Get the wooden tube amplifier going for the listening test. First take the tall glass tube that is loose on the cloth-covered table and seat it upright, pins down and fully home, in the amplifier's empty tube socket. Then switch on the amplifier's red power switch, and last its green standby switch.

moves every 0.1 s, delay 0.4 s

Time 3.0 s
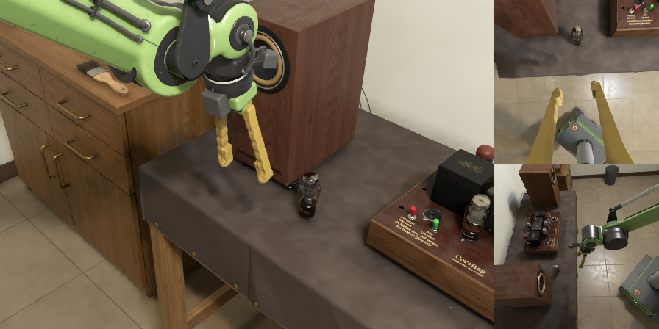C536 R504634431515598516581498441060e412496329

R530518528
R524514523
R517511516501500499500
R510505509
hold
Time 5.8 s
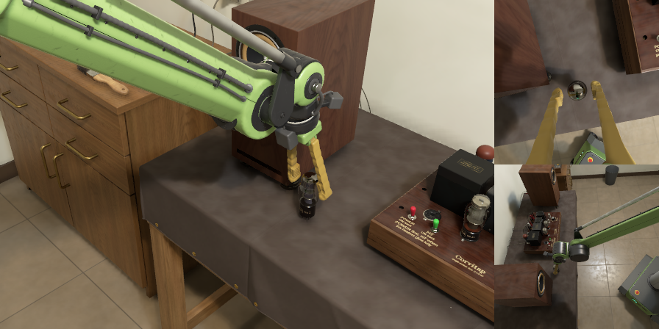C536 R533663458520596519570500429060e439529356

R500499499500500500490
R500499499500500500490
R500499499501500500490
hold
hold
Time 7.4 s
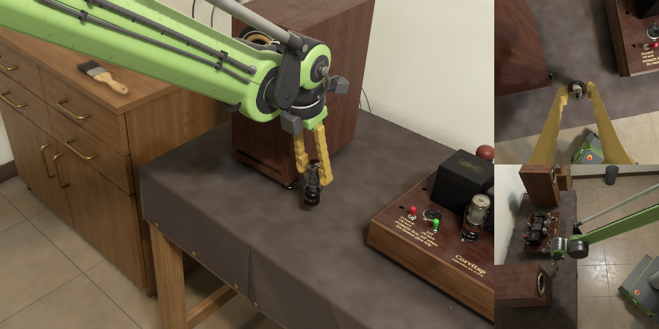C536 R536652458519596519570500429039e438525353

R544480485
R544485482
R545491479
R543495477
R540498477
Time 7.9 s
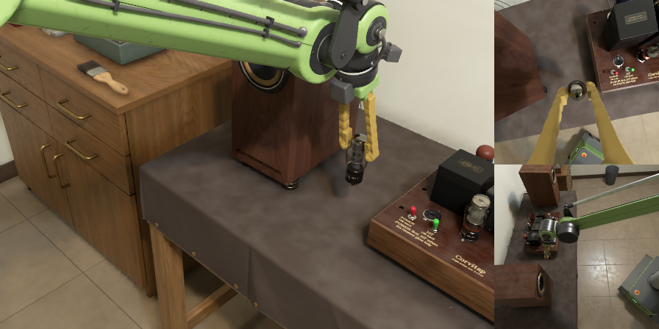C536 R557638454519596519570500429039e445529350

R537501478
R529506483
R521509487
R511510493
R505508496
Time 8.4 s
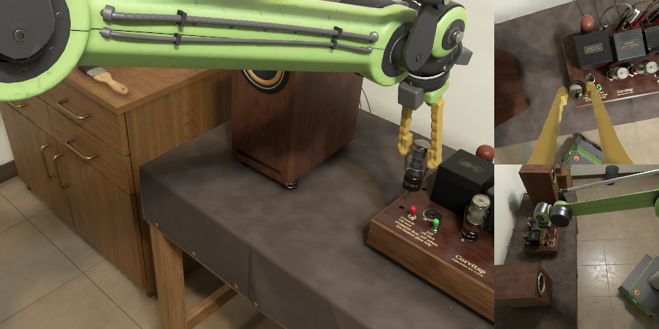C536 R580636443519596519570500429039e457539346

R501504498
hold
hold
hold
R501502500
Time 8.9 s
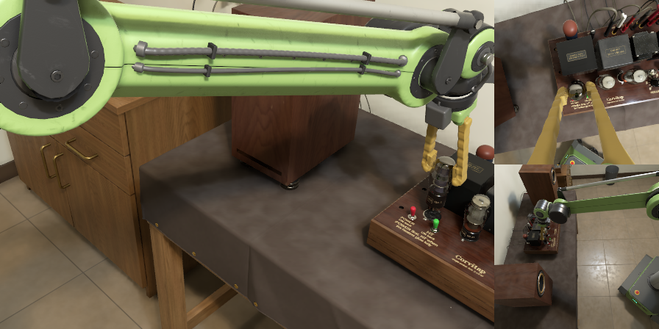C536 R586640439520596519570500429039e460543346

R502505501
R502506501
R501505500
R500504499
R500503499
R500501499
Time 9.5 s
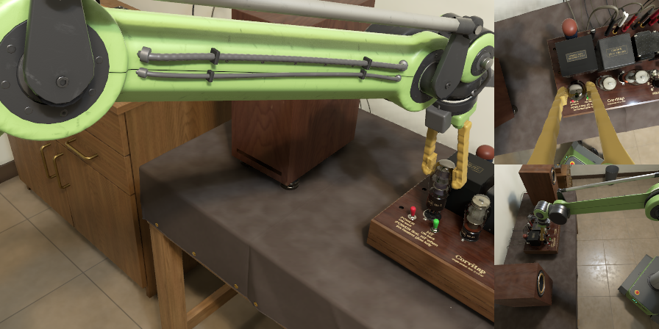C536 R587643440520596519570500429039e461545346

R500501499
hold
R500502499
hold
hold
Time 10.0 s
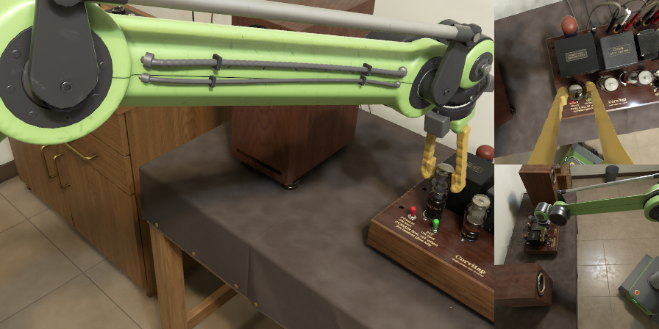C536 R587644440520596519570500429039e462546347

R500498499
R500494499
R500489498
R500488498
R500493499
R500497499
hold
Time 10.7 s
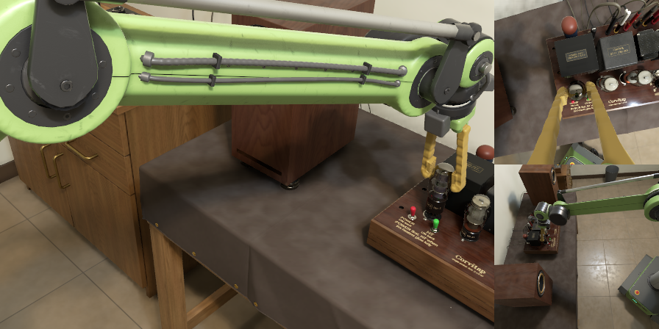C536 R587643440520596519570500429039e461545346

hold
R500503499
R500506500
R500506500
R500505499
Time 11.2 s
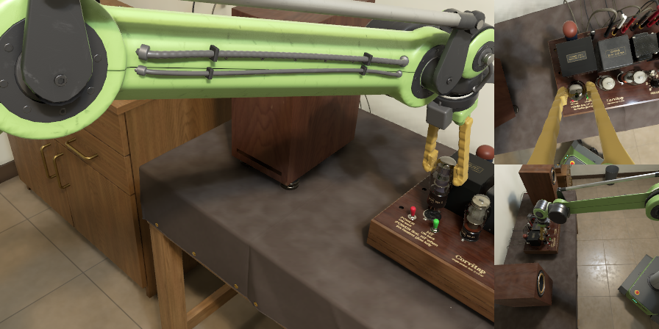C536 R587640440520596519570500429039e461544346

R500504498
R500503499
R500502499
R500501499
hold
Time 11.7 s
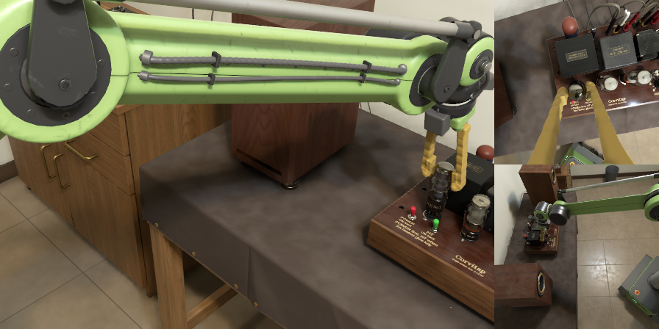C536 R587644440520596519570500429039e461545346

hold
R500503499
R500507499
R501508500
R501508500
R502511501
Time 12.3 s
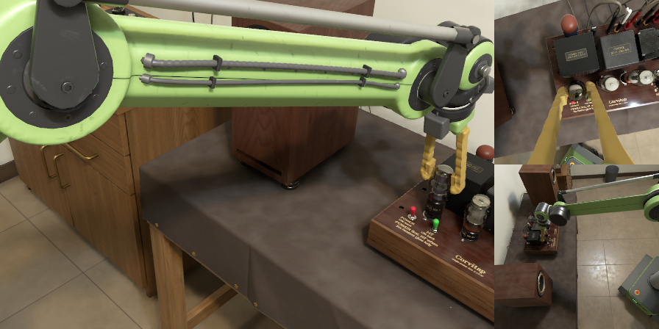C536 R587645440520596519570500429039e462546347

R503514501
R503514502
R503513502
R502506501
R500498499
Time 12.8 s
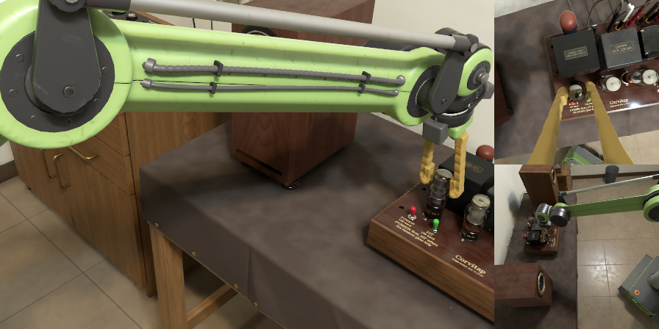C536 R587647440520596520570500429038e462547347

R500497499
R500496499
hold
hold
R500498499500500500513
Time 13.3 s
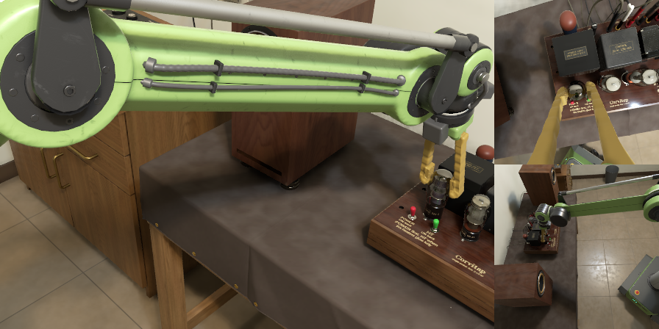C536 R587647440520596520570500429039e462546347

R500499499
hold
R499499498
R492499491
R485500484
R479500480
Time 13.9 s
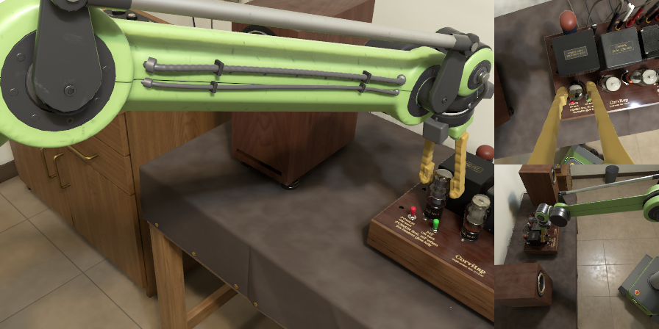C536 R587647440520596519570500429047e462546347

R476504481500500500460
R477513488500500500460
R482522498499500501460
R489526504499500501460
R494521505500500501464
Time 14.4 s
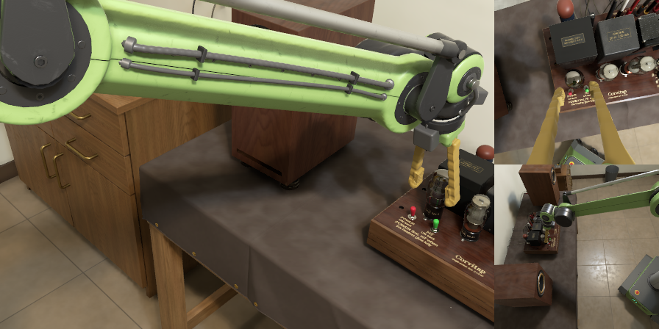C536 R580647433520596520570500429052e457535342

R498512502
hold
hold
hold
R501502500
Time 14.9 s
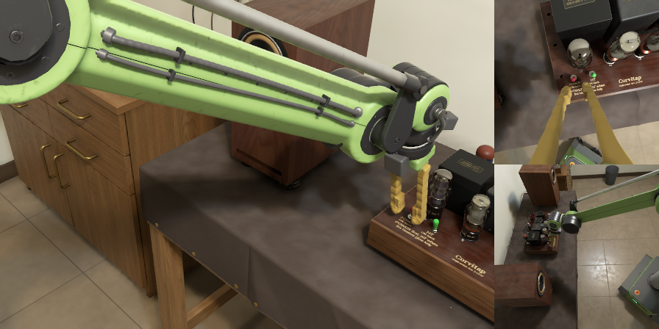C536 R572658433520596520570500429014e456536344

R502503501
R504502503
R505500504
R506499505
R506499505
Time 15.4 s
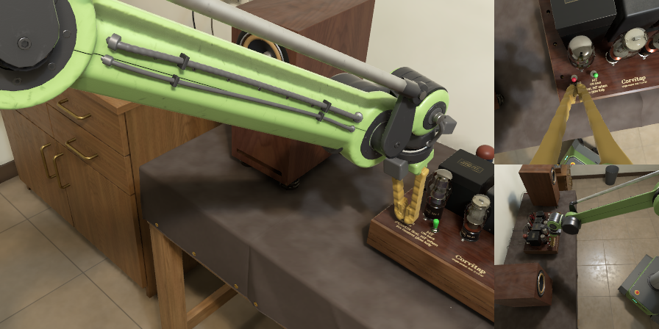C536 R572659433519596520570500429000e457537345

R505500504
R501500500
R497499494
R494499488
R499498483
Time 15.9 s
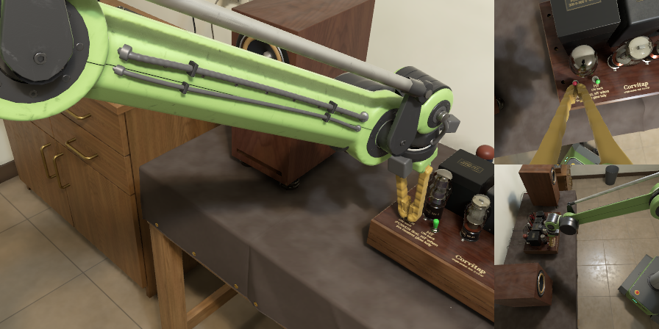C536 R575660436519596519570500429000e458541346

R509499480
R516500480
R518499483
R512499490
R505499495
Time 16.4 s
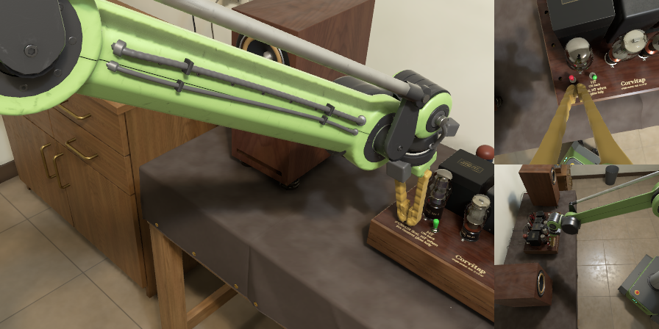C536 R575660431520596520570500429000e458538343

hold
hold
hold
hold
hold
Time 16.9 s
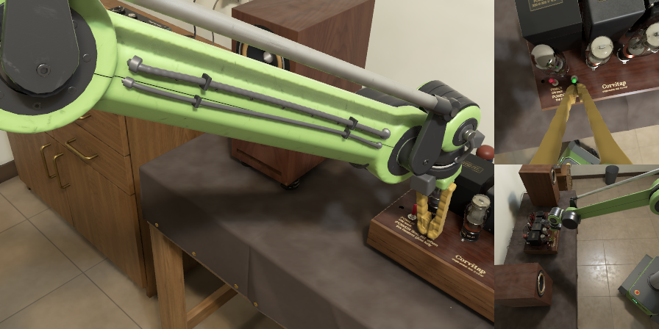C536 R581660426519596520570500429000e461540341

hold
hold
hold
hold
hold
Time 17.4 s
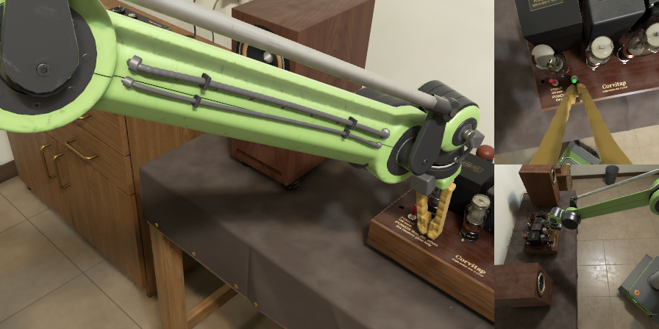C536 R581660426519596520570500429000e461540341

hold
hold
hold
hold
hold
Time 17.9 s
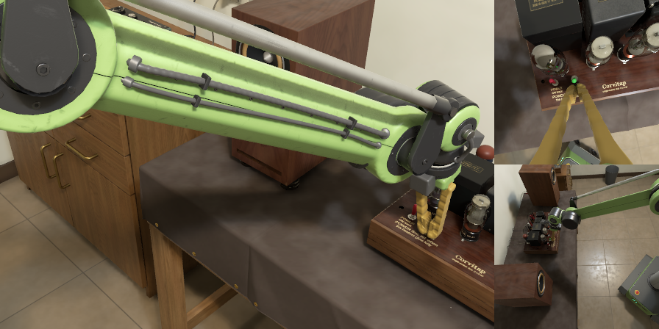C536 R581660426519596520570500429000e461540341

hold
hold
hold
hold
hold
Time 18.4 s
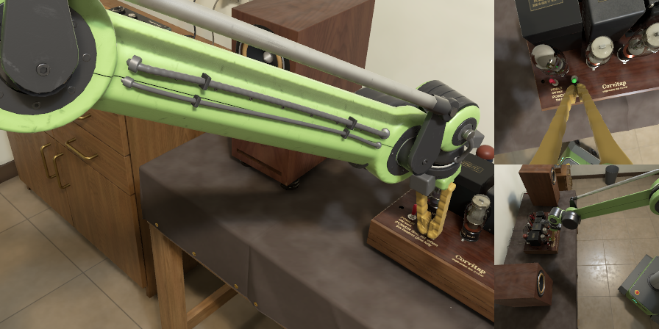C536 R581660426519596520570500429000e461540341

hold
hold
hold
hold
hold
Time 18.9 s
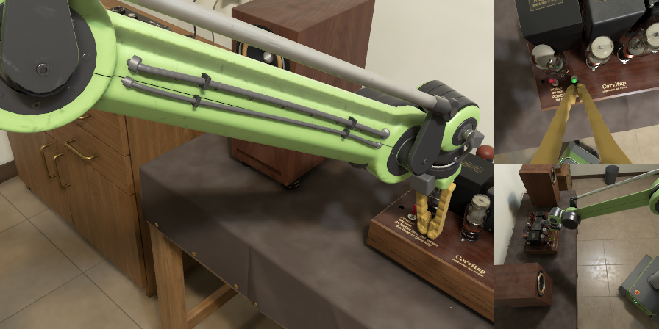C536 R581660426519596520570500429000e461540341

hold
hold
hold
hold
hold
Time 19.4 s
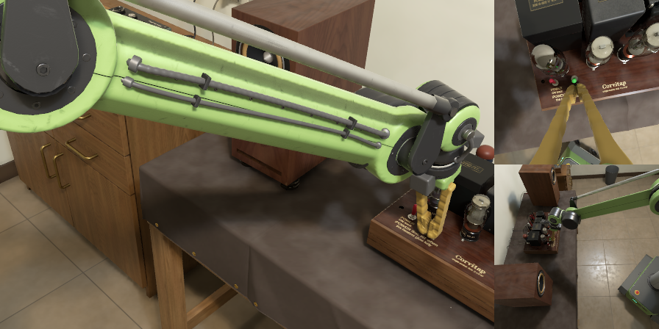C536 R581660426519596520570500429000e461540341

hold
hold
hold
hold
hold
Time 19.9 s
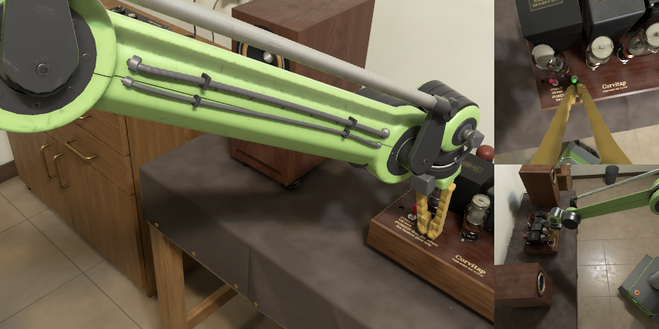C536 R581660426519596520570500429000e461540341

hold
hold
hold
hold
hold
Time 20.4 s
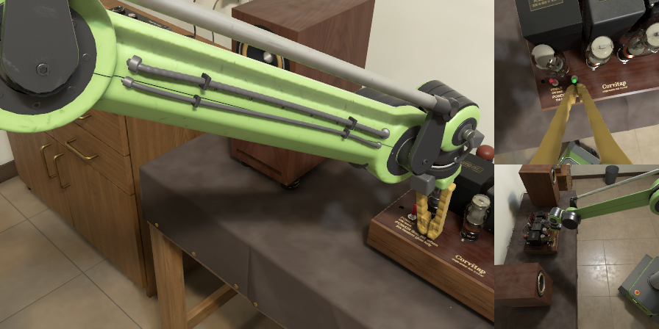C536 R581660426519596520570500429000e461540341

hold
hold
hold
hold
hold
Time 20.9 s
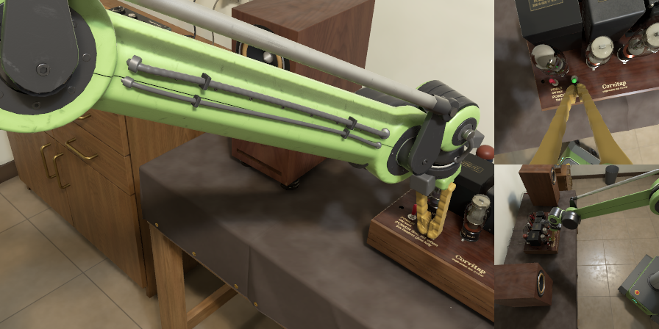C536 R581660426519596520570500429000e461540341

hold
hold
hold
hold
hold
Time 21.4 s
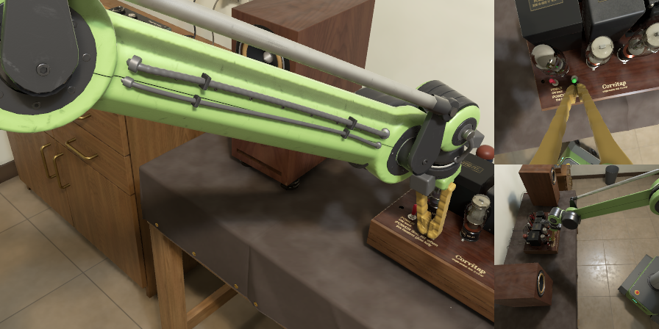C536 R581660426519596520570500429000e461540341

hold
hold
hold
hold
hold
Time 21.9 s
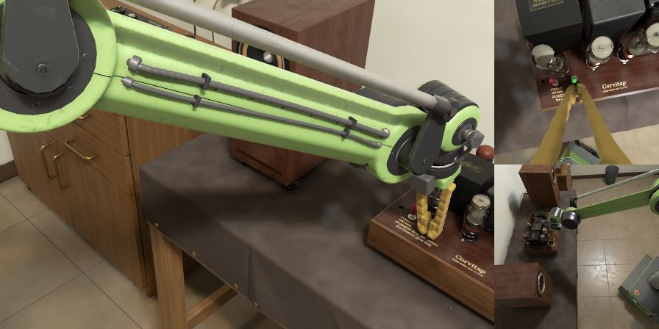C536 R581660426519596520570500429000e461540341

hold
hold
hold
hold
hold
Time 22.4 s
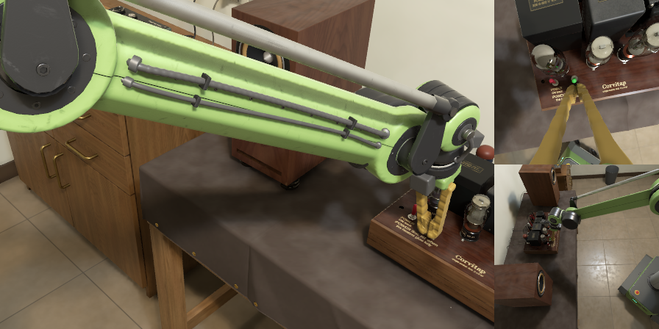C536 R581660426519596520570500429000e461540341

hold
hold
hold
hold
hold
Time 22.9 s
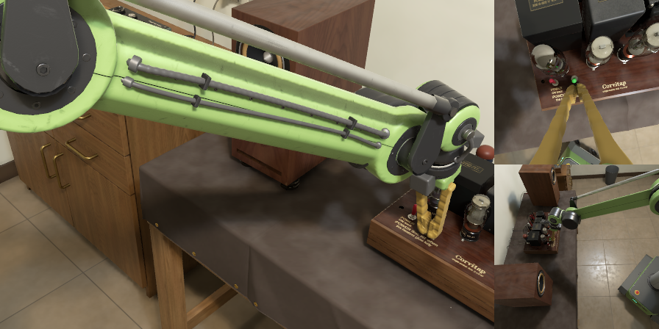C536 R581660426519596520570500429000e461540341

hold
hold
hold
hold
hold
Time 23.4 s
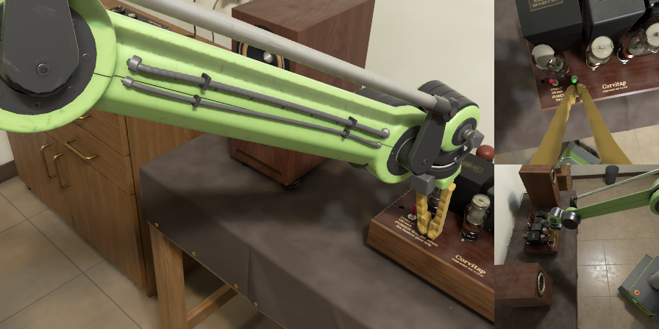C536 R581660426519596520570500429000e461540341

hold
hold
hold
hold
hold
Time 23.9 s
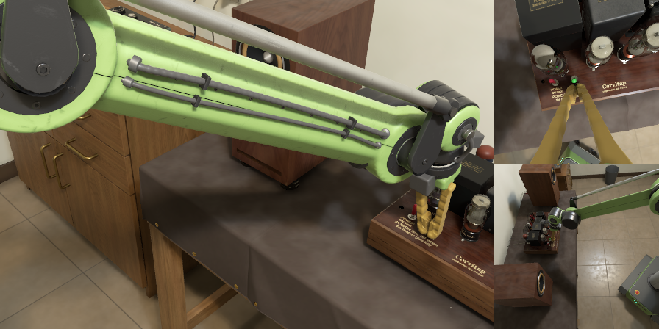C536 R581660426519596520570500429000e461540341

hold
hold
hold
hold
hold
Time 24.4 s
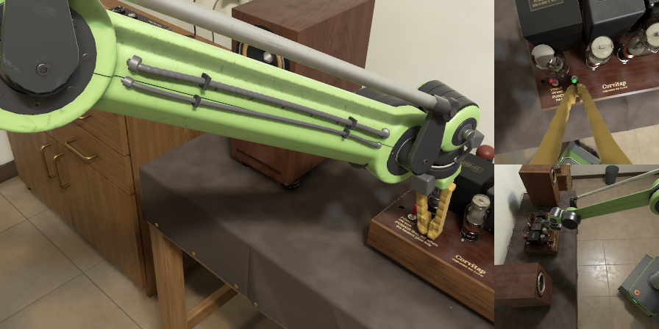C536 R581660426519596520570500429000e461540341

hold
hold
hold
hold
hold
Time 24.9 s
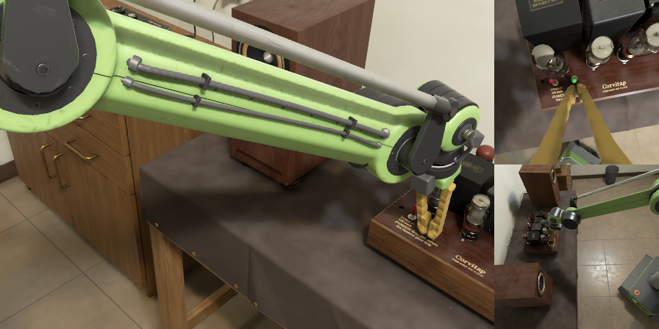C536 R581660426519596520570500429000e461540341

hold
hold
hold
hold
hold
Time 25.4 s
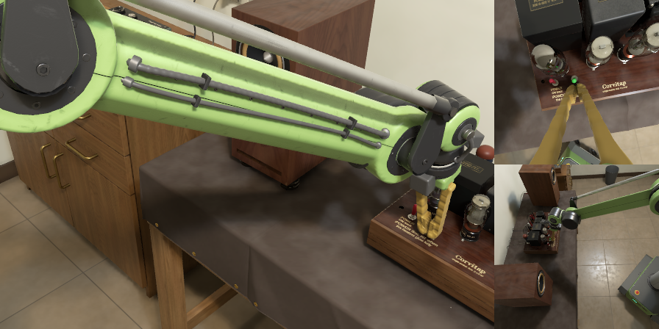C536 R581660426519596520570500429000e461540341

hold
hold
hold
hold
hold
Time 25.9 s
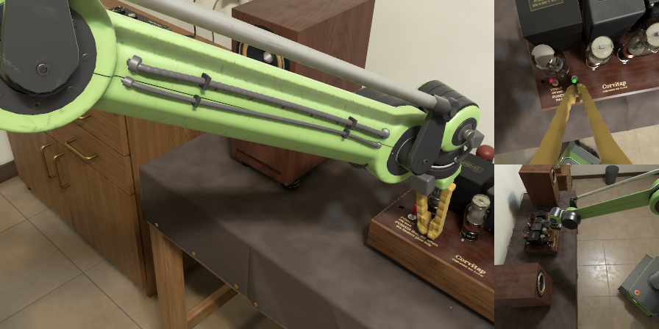C536 R581660426519596520570500429000e461540341

hold
hold
hold
hold
hold
